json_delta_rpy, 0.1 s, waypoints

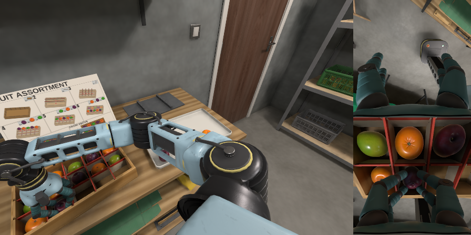R 507 -87 60, -1 0 -100, -37 -93 0, 18, tips 19 -17 131, 19 17 131, -19 17 131, -19 -17 131. L 320 385 297, 0 0 -100, 0 -100 0, 112, tips 19 66 131, 19 -66 131, -19 -66 131, -19 66 131. Base. Head -62 38. Camera 92 -75 557, 37 -70 -61, -89 -46 0

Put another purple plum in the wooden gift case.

{"right": {"position": {"x": 6.3, "y": 1.4, "z": -1.5}, "rotation": {"roll": -0.3, "pitch": -0.6, "yaw": -0.5}, "grip": 0.17, "thumb": {"thumb_x": 0.0, "thumb_y": -0.1, "thumb_z": -0.3}, "index": {"index_x": 0.0, "index_y": -0.7, "index_z": 0.3}, "middle": {"middle_x": 0.0, "middle_y": -0.3, "middle_z": 0.2}, "ring": {"ring_x": 0.0, "ring_y": 0.7, "ring_z": 0.6}}, "left": {"position": {"x": 0.9, "y": 0.3, "z": -0.3}}, "base": {"forward": 0.0, "left": 0.1, "turn_left": 0.0}, "head": {"pan": 0.1, "tilt": 0.0}}
